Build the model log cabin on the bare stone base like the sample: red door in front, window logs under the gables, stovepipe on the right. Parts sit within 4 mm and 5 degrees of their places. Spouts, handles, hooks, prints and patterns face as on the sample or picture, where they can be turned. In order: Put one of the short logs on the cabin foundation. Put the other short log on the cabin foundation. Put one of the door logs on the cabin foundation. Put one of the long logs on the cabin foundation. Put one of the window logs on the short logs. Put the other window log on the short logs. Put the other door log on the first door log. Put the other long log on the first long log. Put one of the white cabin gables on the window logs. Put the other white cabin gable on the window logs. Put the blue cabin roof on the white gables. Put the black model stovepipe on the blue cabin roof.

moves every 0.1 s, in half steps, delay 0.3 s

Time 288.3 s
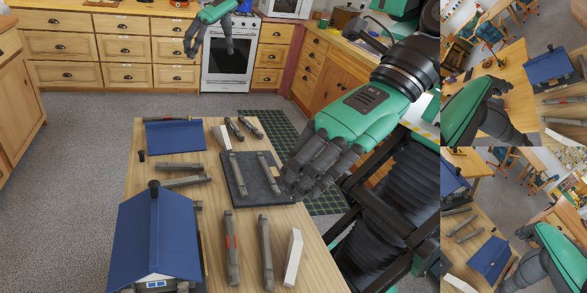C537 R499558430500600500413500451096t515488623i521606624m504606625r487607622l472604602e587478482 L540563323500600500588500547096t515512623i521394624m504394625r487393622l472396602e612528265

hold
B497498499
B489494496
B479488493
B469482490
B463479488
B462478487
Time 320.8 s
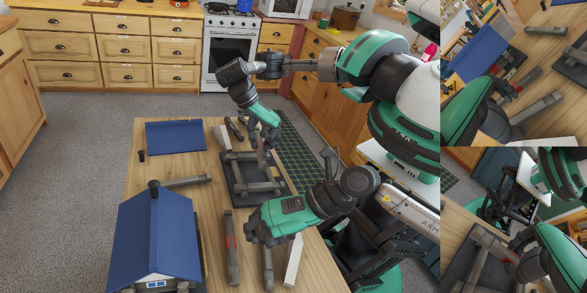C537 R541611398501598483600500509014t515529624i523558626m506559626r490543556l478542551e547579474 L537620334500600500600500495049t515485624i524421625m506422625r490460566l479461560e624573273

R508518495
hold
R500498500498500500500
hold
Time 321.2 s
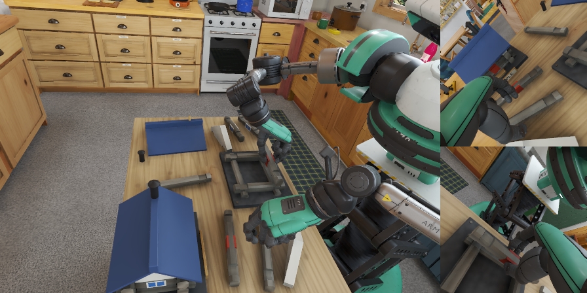C537 R546617394503599483598500518014t515529624i523558626m506559626r490543556l478542551e546582471 L537620334500600500600500495049t515486624i524421625m506422625r490460566l479461560e624573273

hold
R504506500498498500500 L500508500t500497500i500503500m500503500
R506514500 L500516500t500495500i500505500m500505500
R504518500 L500524502t500495500i500505500
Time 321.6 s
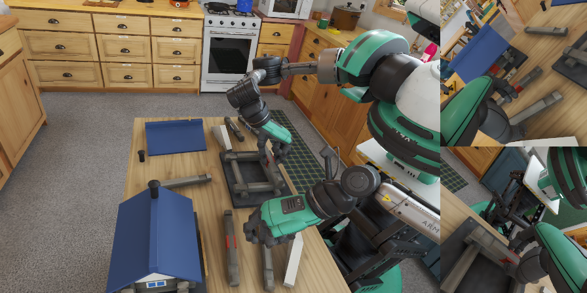C537 R546617394504598482598500518014t515529624i523558626m506559626r490543556l478542551e546582471 L537620334500600500600500495049t515485624i524421625m506422625r490460566l479461560e624573273

R500520500 L500526502t500496500i500505500m501505500
R500518500 L502528500t500496500i500505500m501505500
R500512500 L500528498t500496500i500505500m500505500
L500522500t500496500i500505500m500505500
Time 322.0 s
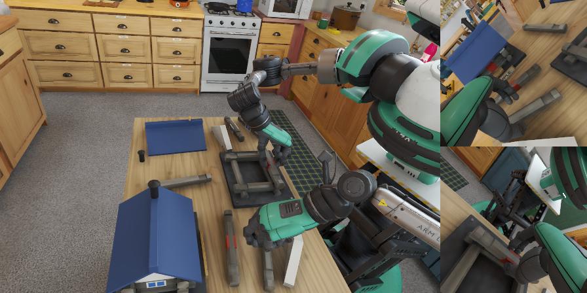C537 R547621394504598482598500519014t515529624i523558626m506559626r490543556l478542551e547583471 L537625334500600500600500495038t515480624i524427625m506428625r490460566l479461560e624575274

L500518500t500496500i500505500m500505500
Lt500496500i500505500m500505500
L500502500t500496500i500505500m500505500
Lt500496500i500505500m500505500
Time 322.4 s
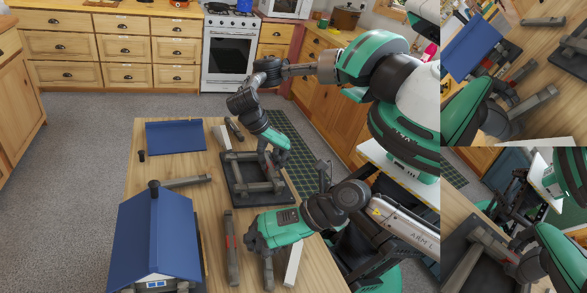C537 R547622394504598482598500519014t515529624i523558626m506558626r490543556l478542551e547584472 L537629334500600500600500495028t515476624i524433625m506433625r490460566l479461560e625577274

Lt500496500i500505500m500505500
Lt500496500i500505500m500505500
Lt499500500i500506500m500506500
R502502500t501508498i500496499m500496498 Lt500496499i499502499m500502499
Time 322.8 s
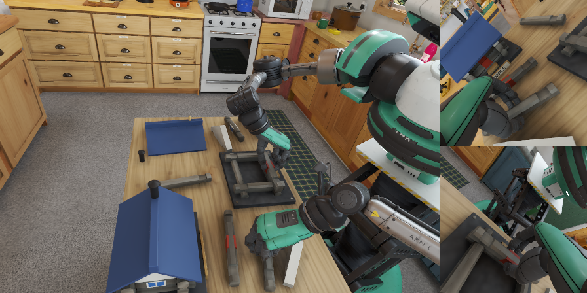C537 R547622394504598482598500519014t515529624i523558626m506559626r490543556l478542551e547584471 L537630334500600500600500495017t516472625i524439626m506440626r490460566l479461560e625578274

Rt500501500i500499500m500499500 Lt500490497i499503498m500503497r500500498l500500498
Rt500499500i500501500m500501500 L502494500t501483495i499504498m499504497r500500497l501500497
Rt500499500i500502500m500502500 L500484500i499506498m499506497r500500497
R500500500t500498500i500503500m500503500 L500470500r500500497l501499497
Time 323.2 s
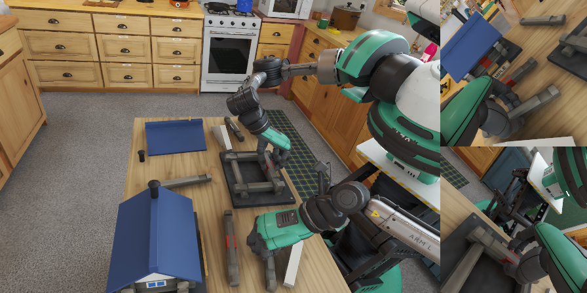C537 R547622394504598482598500519016t515528624i524559626m506559626r490543556l478542551e547584472 L537630334500600500600500495015t515471624i524441625m507441625r490460565l478461559e625577274

R500496500t500498500i500503500m500503500 L500458500i499507497m500507497r500500497
R500486500t500492500i500511500m500511500r500498504l500499503 L499450508r500500497l500500498
R500474500t500489500i500514500m500514500r500499504 L497446518500498500500r500500497l500500498e480474504
R500462506500500502500t500492500r500498507l501498506 L493448536500496498500
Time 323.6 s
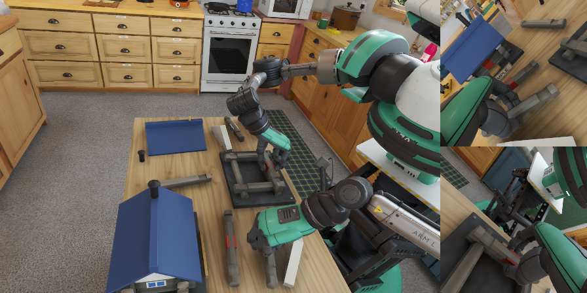C537 R547622394504598482598500519020t515526624i524562626m506562626r490543556l478542551e547584472 L537624334500600500600500495014t515470624i524441625m506441625r490460562l479460555e625576274

R497448516500500506500t500497500r500500504l500499503 L488452551498494498500i498507498r500499497l500499498
R487446535501498512500r500500504l500500503 L485460565498492500500
R477452560503496516500t500501500r500500502l500500502 L482468575500492502500
R471468582502496520500r500500502 L481478581500490500500r499499499l500499499
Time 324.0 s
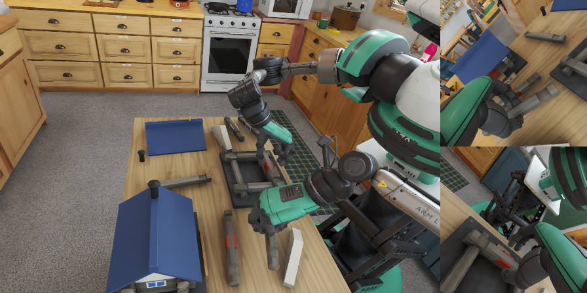C537 R547614395502598482598502519043t515517624i524575626m506575626r490541562l478540556e547581472 L535614341501600500600499498014t515470624i524441625m507441625r490460559l479460553e618571276

R466482592504494520500r500500502 L481490585500490500500
R466496594504494520500l501500501 L479496587500490500500e437494563
R464502593504494518500r500499501 L479498587500490500500t502486496r500499499l500499499e440492567
R464506593507492515500 L479500585500490502500e446494572
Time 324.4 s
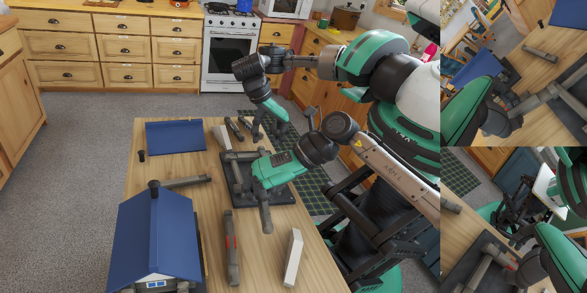C537 R539607413487598483596516523042t515518624i524576626m506576626r490541565l478540558e552574484 L531609360501600500600499505014t515470624i523441625m507441625r490459557l478459552e604571287

R464508593509492509500r500499501l500499501 L481504583500492500500
R462514591510492501500 L482508577500492500500
R463522587513492493500 L484514569500492500500
R465532577513492487500 L487522559500492500500
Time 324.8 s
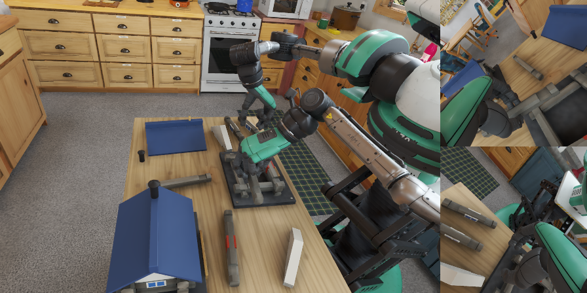C537 R532608430479597486593524528042t515518624i524576626m506576626r490540566l479540559e563565496 L527609375501600500599499511014t515470624i523441625m507441625r490458556l478458551e592570302

R473540560513494485500l501500500e496504498 L488526547
R481544541511496485500e487500491 L491526531502496502500
R486542523511496485500e481498486 L497526518
R493528511507498487500e479496484 L500520506
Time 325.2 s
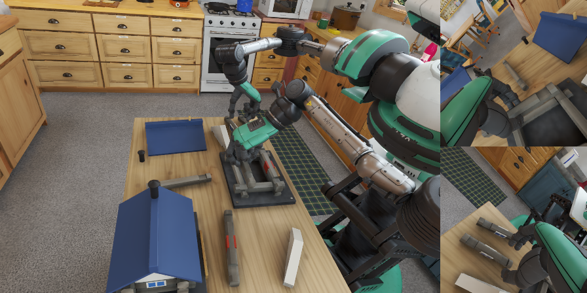C537 R525616448489599494593512536042t515518624i524576626m506576626r490540566l479539559e565564498 L524615389501600500599499517014t516470624i523441625m507441625r490458556l478458551e587571315

R498512504
R500502502 L500500500
hold
hold
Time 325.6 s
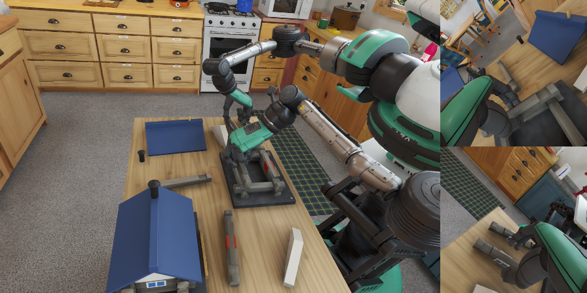C537 R523621451497600498593504537042t515518624i524576626m506576626r490540566l479539559e562563495 L523618390500600500598500518014t516470624i523441625m507441625r490458556l478458551e586573317

hold
R500508498502500496500t500503500i500496500m500496500 L502506500500502502500
R500518498504500494500t500505500i500494500m500494500 L504514500500504504500
R500524498t500505500i500494500 L502520500
R500526500t500505500i500493500m500494500 L500520500
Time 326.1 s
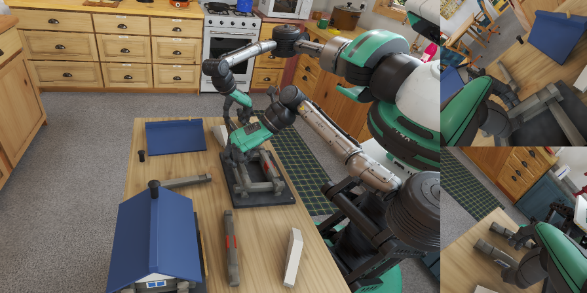C537 R523622451497600499593503537041t515518624i524575626m506575626r490540566l479539559e561563495 L523618391500600500599500517014t516470624i523441625m507441625r490458556l478458551e587574317

R502524502t500504500i500493500m500494500 L500516500
R502518502t500505500i500493500m500494500 L502510500
R500510500t500505500i500493500m500494500 L500504500e500496498
Rt500505500i500493500m500494500 Le498494498
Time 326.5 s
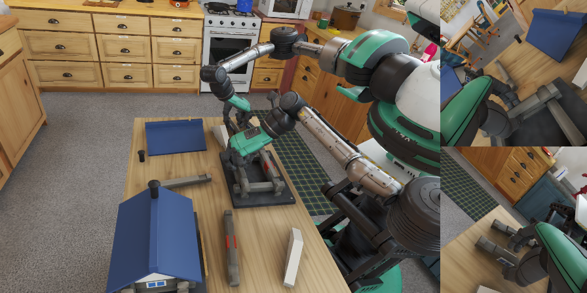C537 R523627451499600500593501537029t515524625i524567626m506568626r490540566l479539559e560565494 L523622391498600500599502516014t516470624i523441625m507441625r490458556l478458551e587576317

Rt500505500i500493500m500494500 L500500500
Rt500500499i500498499m500494499
Rt500504499i499496499m500498499 Lt501490498i500505499m499505498r500499500
Rt501511497i499495498m500497498r500500498l500500499 L502502500t500496499i500502499m500502499
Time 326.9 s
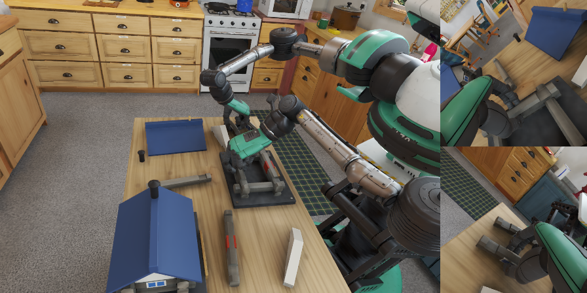C537 R523629451499600500593501537017t515528625i524560626m506561626r490540566l479539559e560565494 L523623391498600500599502516014t516470624i523441625m507441625r490458556l478458551e587575316

R502496500t501517496i499493498m500496498r500500497l500500497 Lt500501500i500499500m500499500r500501500
R502486500t502517495i498492497m499494497l501500497 Lt500501500r500501500
R500472496500502500500i498491497m499493497r500500497 Lt500502500i500498500m500498500
R503454486498510506500r500500497l501501497 L500496500t500502500i500497500m500497500
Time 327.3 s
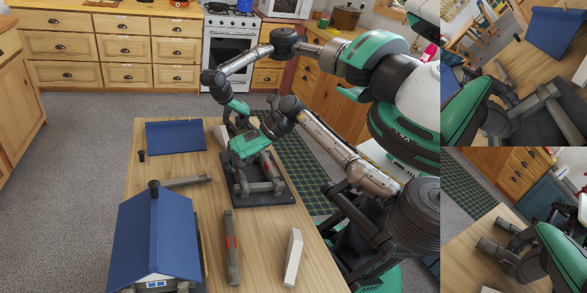C537 R523629451499600500593501537015t515528624i524558626m507559626r490540565l479539559e560565494 L523623391498600500599502516015t515471624i524440625m507440625r490457556l478458551e587575316

R508442475495518514500 L500492500t500506500i500493500m500493500r500500501l500501501
R511436463495526516500r500500497 L500480500t500511500i500487500m500487500r500502503l500500503
R514438451497532514500r500501497l500500498 L502468498t500511500i500486500m500486500r500501506l500501504
R513450445497536512500e496486498 L503454492t500506500l501502506
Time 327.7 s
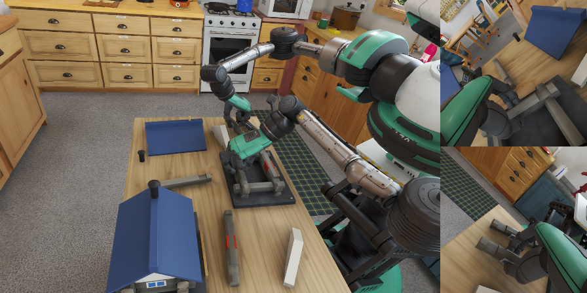C537 R524622449496600499594504533014t515530624i524558626m506559626r490540562l479540555e562563495 L523623391499600500599501516021t515473624i524437625m507438625r490458556l478458551e587575316

R513464443499538508500 L504442480r500500503
R511474443500538500500t502515496r500501498l500501498 L511436459500502500500r500500502l500501502
R509480443499538492500 L517436439500504500500r500500502l500500502
R509486443497538488500 L518438425500504500500r500500502e528472432
